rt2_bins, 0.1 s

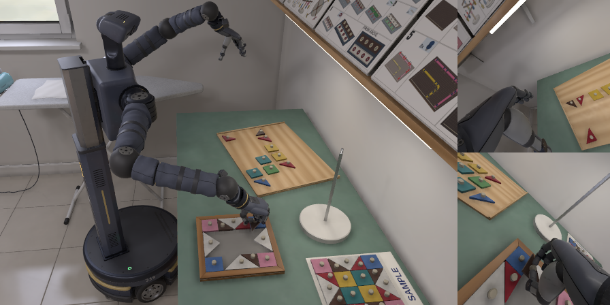R 279 -714 868, 5 0 -100, 98 -20 5, 3, tips 18 34 106, 18 58 108, 7 45 63, -10 42 56, -22 41 51. L 538 -91 1218, 0 0 -100, -100 0 0, 96, tips 15 12 123, 21 -106 124, 4 -106 125, -13 -107 122, -28 -104 102. Base. Camera -251 -1422 1740, 42 72 -56, 87 -49 2

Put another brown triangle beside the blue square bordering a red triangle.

0 126 125 125 128 128 128 255 128 128 128 128 128 128 128 128 128 128 128 128 128 128 128 128 128 128 128 128 128 0 128 128 128 128 128 128 128 128 128 128 128 128 128 128 128 128 128 128
